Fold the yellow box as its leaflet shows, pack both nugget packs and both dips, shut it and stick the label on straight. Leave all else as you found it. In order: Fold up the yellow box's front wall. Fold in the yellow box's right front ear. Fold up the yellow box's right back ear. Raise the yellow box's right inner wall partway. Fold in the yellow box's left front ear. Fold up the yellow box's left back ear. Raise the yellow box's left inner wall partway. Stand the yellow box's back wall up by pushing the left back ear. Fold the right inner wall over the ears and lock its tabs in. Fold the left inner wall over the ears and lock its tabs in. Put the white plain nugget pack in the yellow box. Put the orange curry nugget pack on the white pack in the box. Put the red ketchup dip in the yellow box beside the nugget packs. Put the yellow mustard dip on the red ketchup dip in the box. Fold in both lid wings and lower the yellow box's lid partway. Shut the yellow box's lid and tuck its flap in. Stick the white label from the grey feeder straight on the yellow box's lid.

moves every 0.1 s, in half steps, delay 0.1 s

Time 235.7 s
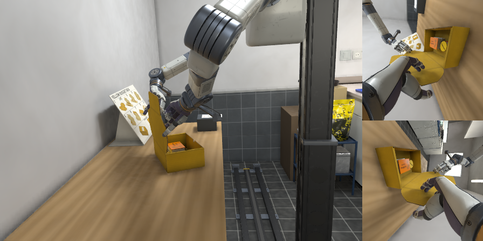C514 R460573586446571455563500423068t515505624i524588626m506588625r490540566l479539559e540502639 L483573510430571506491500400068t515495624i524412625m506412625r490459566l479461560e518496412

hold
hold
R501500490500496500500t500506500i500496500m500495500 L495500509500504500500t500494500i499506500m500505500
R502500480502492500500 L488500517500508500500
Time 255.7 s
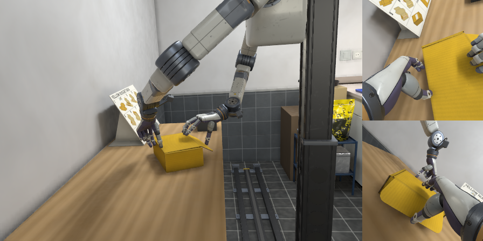C514 R511597561451585481421447468096t515490624i524604625m506604625r488604621l472603603e582523641 L467597547523597494550483415066t516493624i523412625m506412625r490460566l479461560e497511460

R506500501508500479500 L491506495519516510500t499502500
R508504499510500477500e475488511 L498522498517514508500
R508504501508498481500 L504522500511508505500
Rm500498500
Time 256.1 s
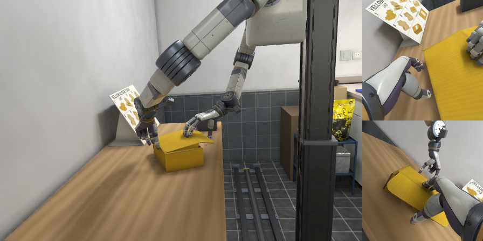C514 R513598561464592486414461466096t515489624i524605625m506605625r488604621l472603603e579521642 L466598546516599505541498409066t515494624i523412625m506412625r490460566l479461560e499512457

R502502500502500496500 L500502500502502502500
R502502500
L502500500500500500500
hold
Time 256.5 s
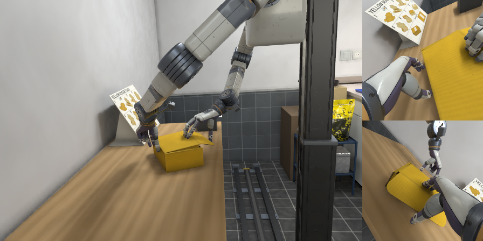C514 R513598561468594487413466465096t515489624i524605625m506605625r488604621l472603603e577520643 L466599546515599507540501408067t515494624i523412625m506412625r490460566l479461560e500513456

hold
R488498497503500492500 L502500502
R477494494505500487500 L504500502
R477496492502500498500m500499500
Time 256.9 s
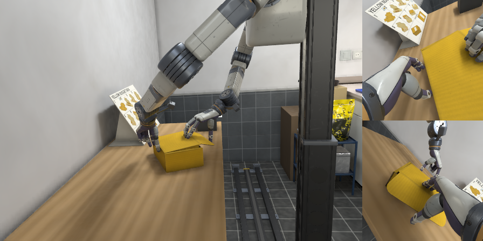C514 R513598561470595488412468465096t515489624i524604625m506604625r488604621l472603603e576520643 L466599547515599507540500408067t515494624i523412625m506412625r490460566l479461560e500513456

R487502495495500511500 L500502500
R494506499492500519500
R494506501492500521500
R492502499492500523500
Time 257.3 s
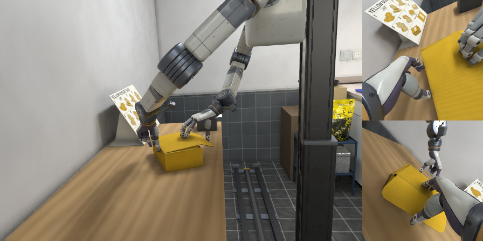C514 R510598560466593486414463465096t515487623i524604625m506603625r488604621l472603603e576521642 L466599547515599507540500408067t514494624i523412625m506412625r490460566l479461560e500513456

R490496499492500523500 Lt502501500
R490494497490500523500 Li501499500
R488492497490500521500
R481486494493500515500 Lt503500500
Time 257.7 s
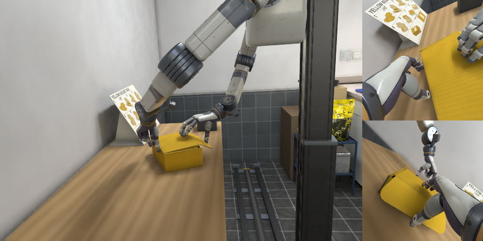C514 R508598560452586481420449468096t516484622i524604625m506603625r488604621l472603603e581524639 L466599547515599507540500408067t513494624i523412625m506412625r490460566l479461560e500513456

R473480493499500506500
R463474490502500496500 Lt504501500
R457472488505500487500 Lt505501500
R454470486507500485500
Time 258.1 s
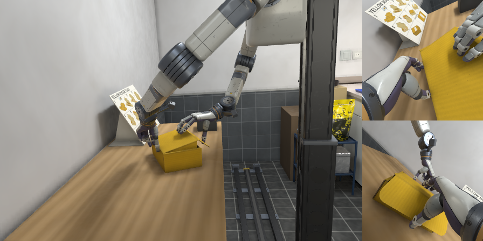C514 R504594559449583479423445469096t516481620i524604625m506603625r488604621l472603603e580524639 L466599546515599507540500408067t513494624i523412625m506412625r490460566l479461560e500513456

R459470488505500487500 Lt505501500
R463472488503500494500 Lt506501500
R467476489 Li502500501
R471486491500500500500 Lt506501501
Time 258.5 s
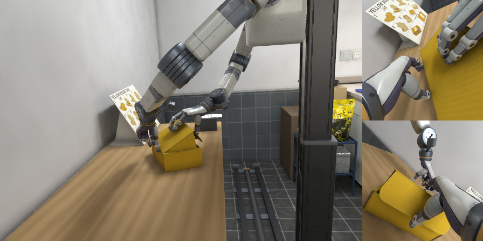C514 R496589556456588482418453467096t516483621i524604625m506603625r488604621l472603603e573522639 L466599546515599507540500408067t514494624i523412625m506412625r490460566l479461560e500513456

R473494491e473498493
R481498494e481500494 Li501499500
R492500497e492500497 Lt502500500i500497500
Lt500493500i499500500m500503500l500500499
